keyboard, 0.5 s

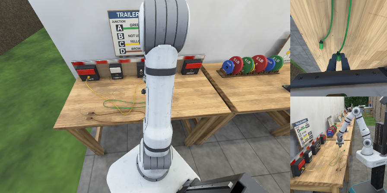R 131 584 502, 45 88 11, -22 -1 98, 13. Base. Head -37 49. Camera 656, 0 75 66, 100 0 0

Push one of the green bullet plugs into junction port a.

> a57 r8 w76 q31 x13
